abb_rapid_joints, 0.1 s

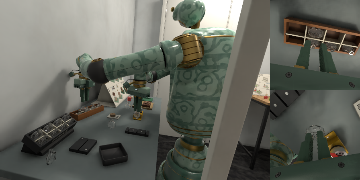R joints 67 -13 -84 97 110 -134 73, 283 134 84, 0 0 -100, 99 -16 0, 11. L joints 76 29 -67 74 108 -117 77, 579 206 95, 1 0 -100, -4 -100 0, 19. Torso joints 320. Base. Camera -21 809 343, 42 -88 -21, -89 -45 8
T_ROB_R: MoveAbsJ [67.0,-12.8,-83.7,97.2,110.2,-133.9,72.8], vmax, fine, tool0;
T_ROB_R: g_MoveTo 10.7;
T_ROB_L: MoveAbsJ [76.3,29.2,-67.2,73.9,107.7,-117.0,77.0], vmax, fine, tool0;
T_ROB_L: g_MoveTo 18.8;
Set_torso [319.8];
Set_base [0.0,0.0,0.0];

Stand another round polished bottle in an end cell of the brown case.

T_ROB_R: MoveAbsJ [72.7,-12.7,-80.1,93.7,115.5,-134.4,76.3], vmax, fine, tool0;
T_ROB_R: g_MoveTo 0.0;
T_ROB_L: MoveAbsJ [77.2,33.9,-67.2,83.4,114.2,-122.4,71.9], vmax, fine, tool0;
T_ROB_L: g_MoveTo 29.8;
Set_torso [320.6];
Set_base [0.1,0.0,0.0];
